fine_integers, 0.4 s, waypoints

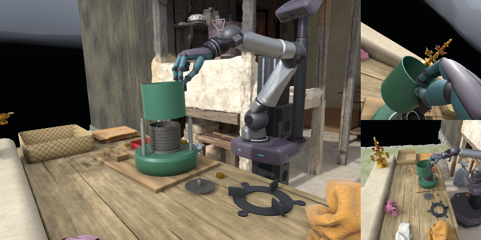R 606 82 318, 39 -14 -91, 86 -31 41, 0, tips 15 44 123, 24 55 125, 7 56 125, -10 43 56, -22 42 51. Base. Camera 1136 675 347, -64 -74 -19, -75 66 -4
60622,8195,31786,22686,16002,3428,0,1531,4411,12324,2356,5516,12540,661,5552,12508,-998,4322,5574,-2176,4192,5125,0,0,0

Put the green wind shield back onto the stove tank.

55075,787,30259,22602,16103,3450,0,2309,8848,9083,1753,2815,11031,386,3046,10808,-1029,4267,5587,-2124,4148,5166,-10,-4,0
